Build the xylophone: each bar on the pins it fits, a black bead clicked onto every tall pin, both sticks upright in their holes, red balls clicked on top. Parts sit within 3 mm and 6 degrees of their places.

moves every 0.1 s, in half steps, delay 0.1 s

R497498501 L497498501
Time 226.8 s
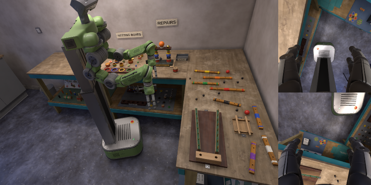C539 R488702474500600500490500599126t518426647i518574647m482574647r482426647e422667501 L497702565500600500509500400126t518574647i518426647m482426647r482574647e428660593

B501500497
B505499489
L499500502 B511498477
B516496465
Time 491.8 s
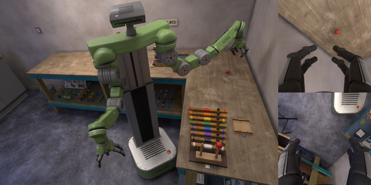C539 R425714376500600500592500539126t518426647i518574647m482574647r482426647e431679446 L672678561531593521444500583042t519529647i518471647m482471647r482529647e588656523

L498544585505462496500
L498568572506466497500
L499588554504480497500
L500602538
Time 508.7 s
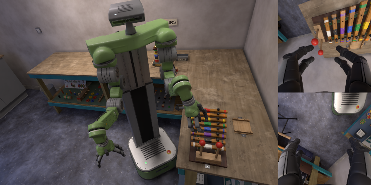C539 R425714375500600500592500539126t518426647i518574647m482574647r482426647e432679447 L551676389536591478552500585059t519538646i518463646m482463646r482537647e526665465

hold
hold
hold
hold
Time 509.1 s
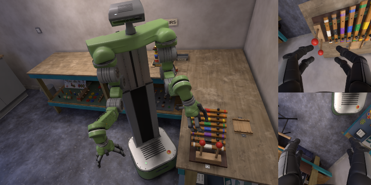C539 R425714375500600500592500539126t518426647i518574647m482574647r482426647e432679447 L551676389536591478552500585059t519538646i518463646m482463646r482537647e526665465

done
